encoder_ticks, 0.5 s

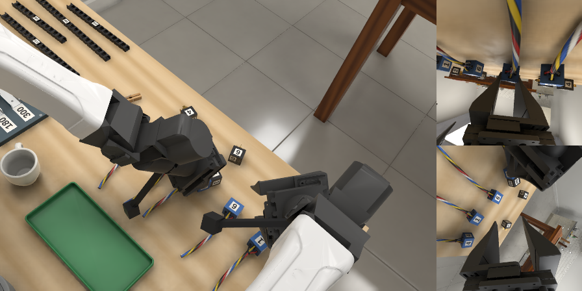R joints -2 -5 118 36 64 40, 389 -212 122, 47 42 -78, 42 67 62, 50. L joints 55 29 99 9 113 23, 398 -88 29, 68 -29 -68, 39 92 0, 29. Camera 84 -278 699, 49 27 -83, 65 -74 15
2023,1994,3396,2457,2775,2507,50,2668,2383,3170,2150,3328,2304,29

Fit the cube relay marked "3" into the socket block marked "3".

2023,1994,3396,2457,2775,2507,50,2668,2386,3174,2142,3328,2302,56
